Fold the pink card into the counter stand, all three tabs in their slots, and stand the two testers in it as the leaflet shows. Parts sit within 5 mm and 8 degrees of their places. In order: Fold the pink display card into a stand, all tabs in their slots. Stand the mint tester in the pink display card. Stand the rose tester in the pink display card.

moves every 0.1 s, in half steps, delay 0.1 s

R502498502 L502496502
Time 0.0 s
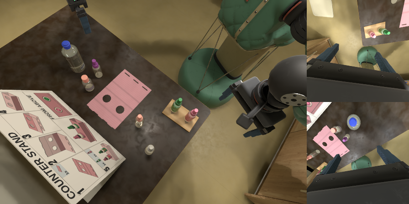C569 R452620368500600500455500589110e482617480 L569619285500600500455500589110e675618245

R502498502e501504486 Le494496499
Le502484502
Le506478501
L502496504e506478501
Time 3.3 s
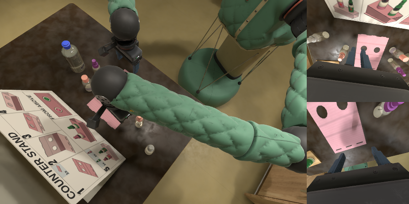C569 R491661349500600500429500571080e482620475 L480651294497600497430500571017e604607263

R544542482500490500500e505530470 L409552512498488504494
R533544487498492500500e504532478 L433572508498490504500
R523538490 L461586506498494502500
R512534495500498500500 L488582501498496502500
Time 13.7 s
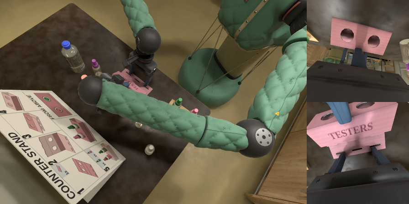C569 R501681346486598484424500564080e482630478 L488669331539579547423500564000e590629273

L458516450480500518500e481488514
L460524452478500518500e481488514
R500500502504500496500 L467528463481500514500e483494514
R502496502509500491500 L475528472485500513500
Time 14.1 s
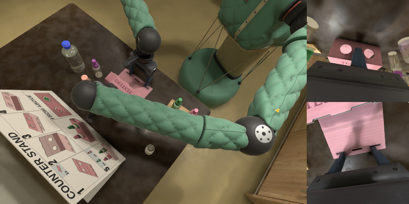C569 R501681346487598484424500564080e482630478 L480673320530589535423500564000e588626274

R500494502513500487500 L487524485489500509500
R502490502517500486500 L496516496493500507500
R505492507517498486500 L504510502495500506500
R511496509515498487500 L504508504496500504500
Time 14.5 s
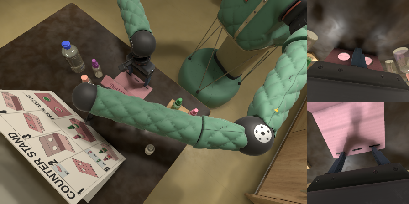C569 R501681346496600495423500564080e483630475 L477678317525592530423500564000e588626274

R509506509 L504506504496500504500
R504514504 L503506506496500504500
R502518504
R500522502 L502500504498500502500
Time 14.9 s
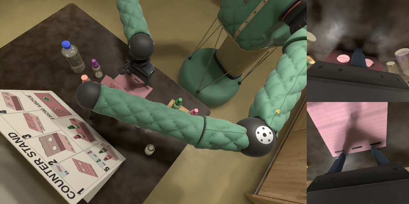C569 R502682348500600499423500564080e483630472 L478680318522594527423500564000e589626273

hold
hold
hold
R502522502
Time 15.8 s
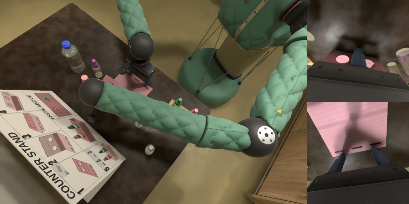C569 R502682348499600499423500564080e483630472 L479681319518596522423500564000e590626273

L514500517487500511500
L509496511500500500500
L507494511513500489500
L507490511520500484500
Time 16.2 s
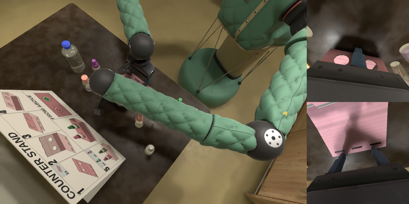C569 R502682348499600499423500564080e483631472 L481681321513598516423500564000e593625270

L509486513522500480500e474512520
L511484515522502480500
L510482517522502480500
L512482517524500480500
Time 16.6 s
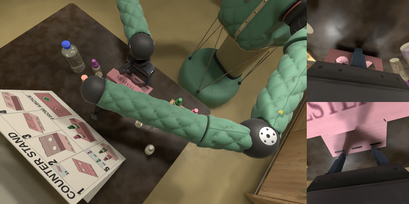C569 R502682348499600499423500564080e483631472 L481678322525592529423500564000e590626272

L514482519524500480500
L514482519520500484500
L514482519513500489500
L514484517509500493500
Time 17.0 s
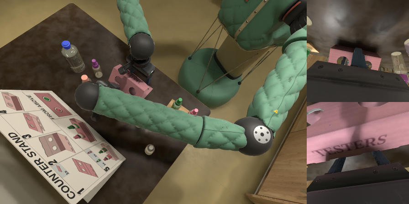C569 R502682348499600499423500564080e483631472 L483675325534584541423500564000e588629274

L514486517509500493500
L513488515511502491500
L511490515513502489500
R500518502494500503500 L511492515511500491500
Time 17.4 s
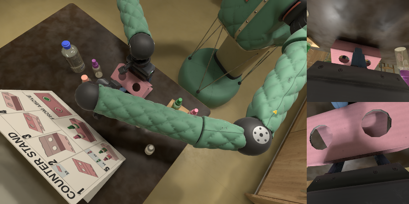C569 R502682348499600499423500564080e483631472 L486672328539580546423500564000e588630274

R500512502487500511500e498506520 L511494513
R500508502478500516500 L513494515
R500504502476500518500 L513494515
R500502502485500513500 L509496511
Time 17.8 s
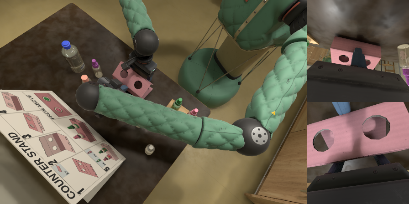C569 R502682348491599488423500564080e482630476 L488671330541577549423500564000e588632274

L505498507
hold
hold
hold
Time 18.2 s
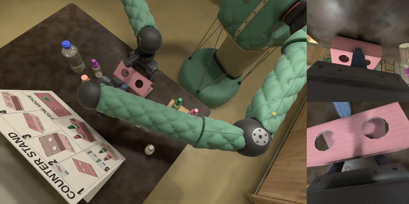C569 R502682348487598484423500564080e482630479 L488671331541577549423500564000e589632274

R502504502 L506504505
L509510507500498500500
R500506502 L511512511
L511510513
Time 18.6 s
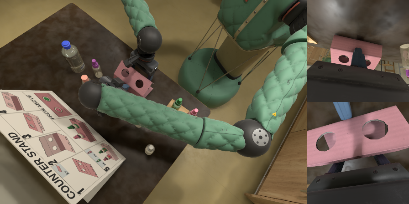C569 R502682348487598484423500563080e482630479 L489672332541576550423500563000e590632273

L509508511
hold
L496498496e487500511
L486494483e483496514
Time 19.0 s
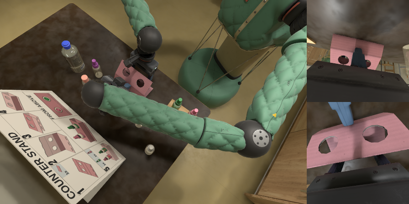C569 R502682348487598484423500563080e482630479 L490673333541576550423500563000e590633273

L475494470e474494520
L473498465
L475492470
L484482480
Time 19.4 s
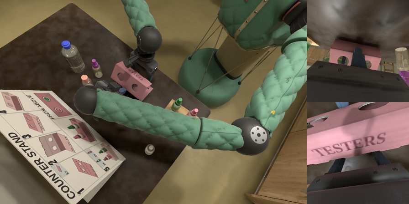C569 R502682348487598484423500564080e482630479 L485673327541576550423500563000e588631275

L500466500
L514458517
L514468517
hold
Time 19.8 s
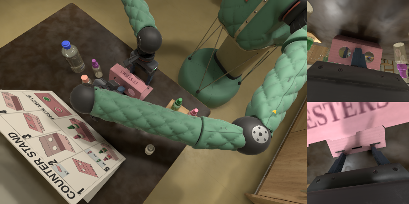C569 R502682348487598484423500564080e482630479 L486667327541577550423500563000e587629275

hold
hold
L502496502
hold
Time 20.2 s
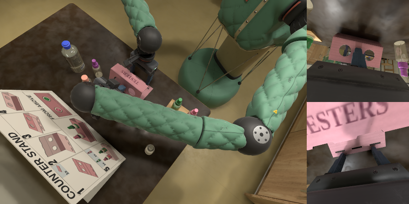C569 R502682348487598484423500564080e482630479 L486666327541576550423500563000e588629274

hold
L502496502
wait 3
L504488504
L507480511
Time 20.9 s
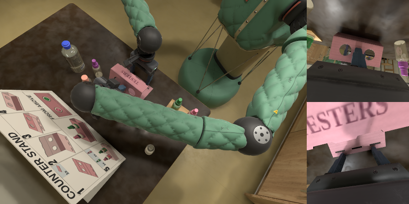C569 R502682348487598484423500564080e482630479 L486666327541576550423500563000e588628274

L516486520
L524502528
L525512530
L523514530e502512500
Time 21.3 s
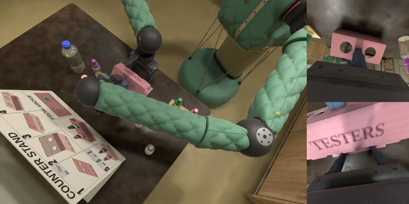C569 R502682348487598484423500564080e482630479 L489665331541577550423500563000e589628273

R500504502 L520512526
L518510522
L514510517
L513508515
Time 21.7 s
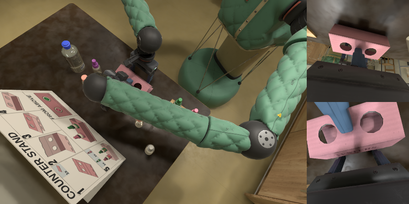C569 R502682348487598484423500564080e482630479 L493668336541577550423500563000e592630271

hold
L503500506
hold
hold
hold
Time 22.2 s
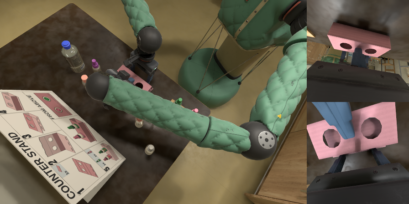C569 R502682348487598484423500564080e482630479 L494669337541576550423500563000e592631271

L502500504
L504502504
L504504504
R502502502 L504504504
R502496502
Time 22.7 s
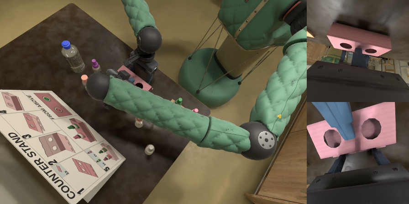C569 R502682348487598484423500564080e482630479 L495669338541576550423500563000e592631271

R502490502
R498488500
R494490495
R495496493
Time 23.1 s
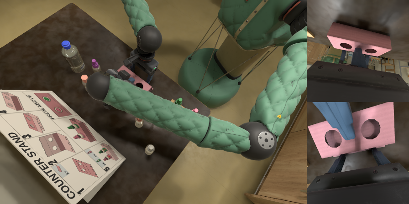C569 R502681348487598484423500564080e482630479 L495669338541576550423500563000e593631271

R495498493
L502502504
hold
hold
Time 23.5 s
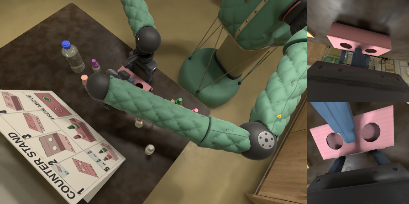C569 R501680346487598484423500564080e482630478 L494669338541576550423500563000e592631271

R503486506 L504488504
R509470511500496500494 L504474500
R509436511502484500500 L507452469
R512406503506470499500 L512436435
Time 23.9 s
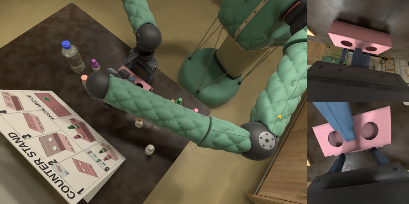C569 R502677348488598485421500562080e482628479 L495667337541576550423500563000e593631271

R526404482508466497500 L514430415e515458485
R546420458510464497493e506458434 L514430411e515438485
R557446445510464497500e512468415 L512434413e511442489
R566456436510462497500 L512430413e513438493
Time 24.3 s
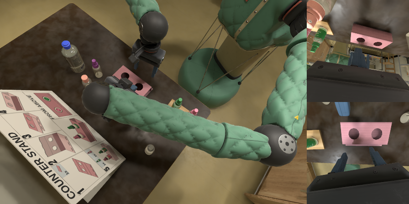C569 R508660342493599488409498541067e482619473 L497653320541576550423500563000e598621266

R571468430510464497500 L512434415498500500500e508440497
R575470425508464497493 L512432417e506442501
R579468423508464499500 L512430417e500450504
R582470421508464499500 L514430415e503442506
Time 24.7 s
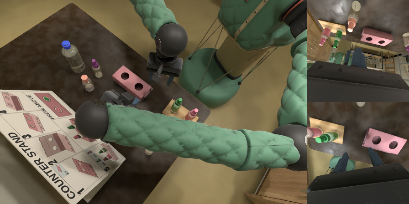C569 R523653327498600494401499515060e486613453 L499640302541577550423500563000e603608264

R579468423508464497500 L514434417e499426512
R575470427508462497500 L511434421e494408522
R548480456504450498500 L509456451e488440521
R520490484500440500500 L504478482e485482515
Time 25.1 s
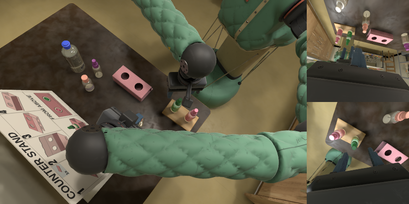C569 R538648311500600500401500488060e495609431 L502627285541576550422500563000e606591264

R498496504498460500500 Le479508510
R498498504500484500500
hold
hold
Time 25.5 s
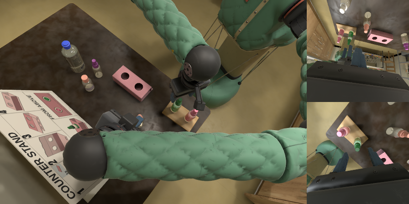C569 R539647311500600500406500465060e496609428 L502627284541577550423500563000e607587265

hold
hold
L499498506
R499498506
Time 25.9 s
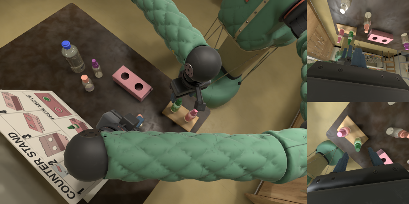C569 R539647310500600500406500465060e496609428 L502626284541577550423500563000e607587265

hold
R502496504
hold
hold
R500530498
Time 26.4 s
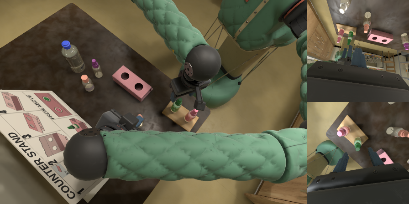C569 R539647311500600500406500465060e496609428 L502627284541577550423500563000e607587265

R500562496
R502582498
R502574500498500500490e500544496
R502556502
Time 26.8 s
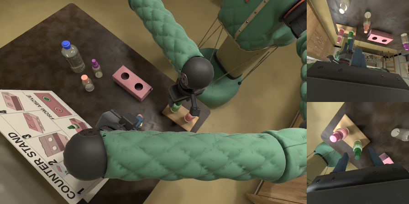C569 R539660310500600500406500465060e496615428 L502627284541577550423500563000e607587265

R502534502
R502518502
hold
hold
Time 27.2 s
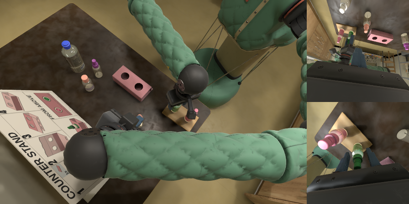C569 R539667310500600500406500465050e496619428 L502627284541577550423500563000e607587265

R502496502500500500477
hold
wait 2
R500496504500500500493
R500496504500500500504
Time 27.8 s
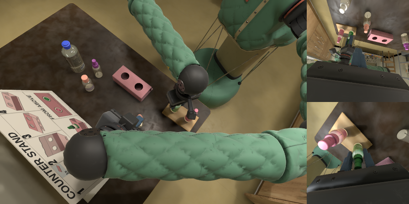C569 R539667310500600500406500465032e496620428 L502627284541577550423500563000e607587265

hold
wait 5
R502496500
hold
R502496500
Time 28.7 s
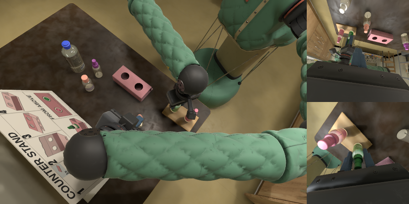C569 R539667310500600500406500465032e496620428 L502627284541577550423500563000e607587265

hold
hold
R497456506500508500500
R489420511500516500500
R461422529500522500500
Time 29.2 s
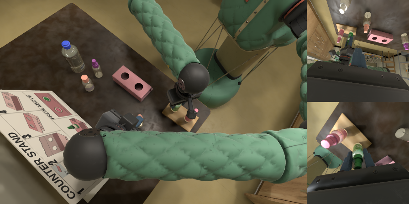C569 R539662310500600500405500468032e496619428 L502627284541577550423500563000e607587265

R433456548500522500500
R414480560500524500500e472496566
R414490560500522500500
R414494558500522500500
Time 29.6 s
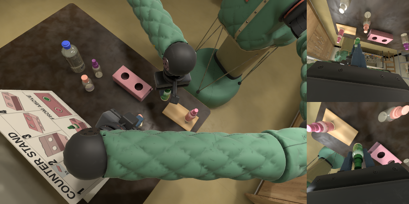C569 R525654319500600500401500484032e491613438 L502627284541577550423500563000e607587265

R416498559500520500500
R414498560500520500500
R414496558500520500500e485504559
R412496560500520500500
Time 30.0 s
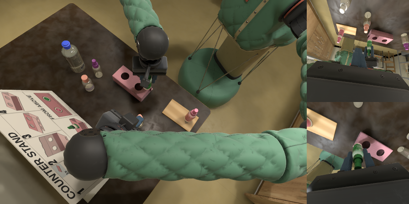C569 R507654331500600500400500499032e486614453 L502627284541577550423500563000e607587265

R416496559500520500500
R423506553500518502500
R438514544500514502500
R465512527500508500500
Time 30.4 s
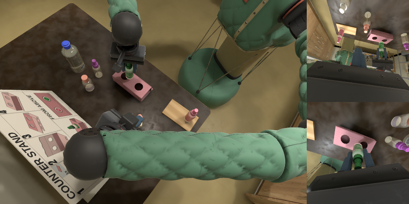C569 R490655342500600499401500512032e483614467 L502627284541577550423500563000e607588265

hold
hold
R502496500
R500498502
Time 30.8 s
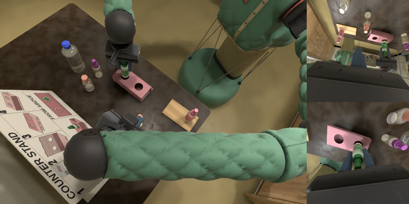C569 R487657344500600500401500515032e483616470 L502627284541577550423500563000e607588265

R500510502
R500524502
R500542500
R500550502
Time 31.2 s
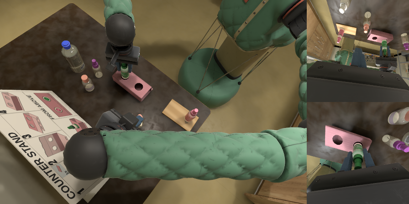C569 R487660344500600500401500515032e483617470 L502627284541577550423500563000e607588265

R502546502
R502530502500500500524
R502512502
hold
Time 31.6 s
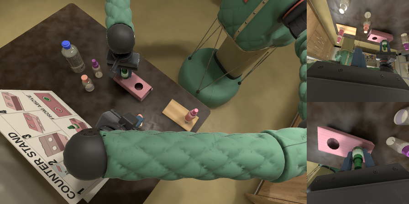C569 R487669344500600500401500515042e483623470 L502627284541577550423500563000e607588265

hold
hold
hold
R502454502500494500504e501480488
R502412502500486500500e501458486 Le479510510
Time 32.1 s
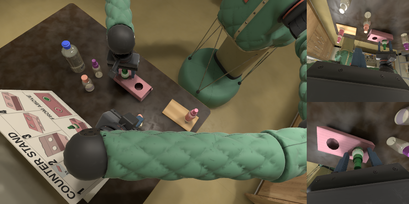C569 R487669344501600500401501514060e483623470 L502627284541577550423500563000e607588265

R506390499500484502500
R517404494500484500500
R545436472500484500500
R572472454500484500500
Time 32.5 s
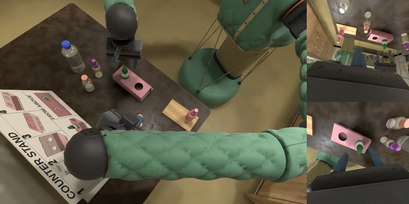C569 R489649343500600500400500503060e483613468 L502626284541577550423500563000e607588265

R590494442500482500500e515498427
R592494442500482500500
R593496444500482500500
R591496446498484500500
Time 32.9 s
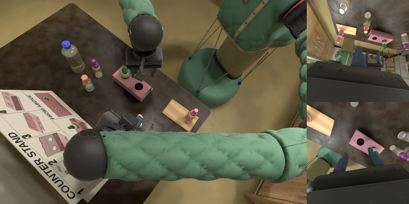C569 R507647331500600500400500491060e486610456 L502627284541577550423500563000e607588265

R592498444498484500500
R590498444500486500500e527502422
R592498442500484500500e532502417
R590496444500484500500e533502421
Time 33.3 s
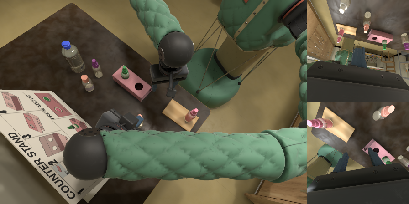C569 R525647319500600500402500480060e491610441 L502627284541577550423500563000e607588266

R594496442498484500500e538504417
R592496444498486500500
R589496446500484500500
R583496449500486500500
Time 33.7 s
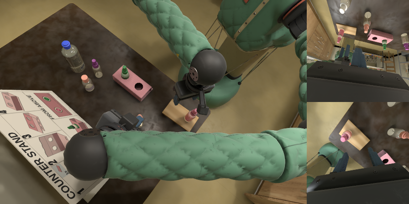C569 R544647306500600500405500469060e498609425 L502627284541577550423500563000e607588266

R555496467498492500500
R521496490498496500500
hold
hold
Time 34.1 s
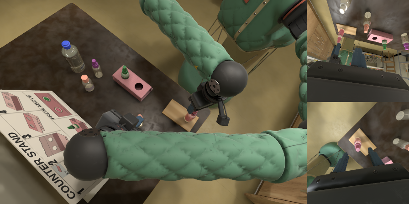C569 R553647300500600500407500463060e504609415 L502627284541577550423500563000e606588266

R502530500e503522492 Le484506505
R504564496e501538494
R502582496
R500576502500500500490
